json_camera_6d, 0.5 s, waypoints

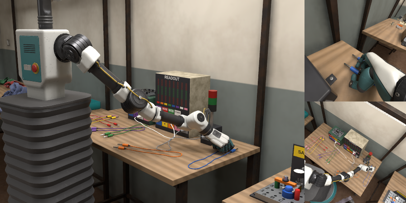R 348 240 1695, 23 79 57, 87 10 -48, 12, tips 18 28 106, 17 66 107, 6 43 74, -10 40 66, -21 39 59. Base. Camera 1435, 0 -98 -21
{"arm": {"position": [0.348, 0.240, 1.695], "rotation": [0.435, -0.609, 0.663, 0.872, 0.101, -0.479], "gripper": 0.012, "thumb": [0.018, 0.028, 0.106], "index": [0.017, 0.066, 0.107], "middle": [0.006, 0.043, 0.074], "ring": [-0.010, 0.040, 0.066], "little": [-0.021, 0.039, 0.059]}, "base": [0.000, 0.000, 0.000]}

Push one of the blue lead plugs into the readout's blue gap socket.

{"arm": {"position": [0.346, 0.243, 1.693], "rotation": [0.437, -0.608, 0.663, 0.871, 0.102, -0.481], "gripper": 0.003, "thumb": [0.017, 0.032, 0.106], "index": [0.019, 0.058, 0.108], "middle": [0.006, 0.043, 0.073], "ring": [-0.010, 0.040, 0.066], "little": [-0.022, 0.040, 0.058]}, "base": [0.000, 0.000, 0.000]}
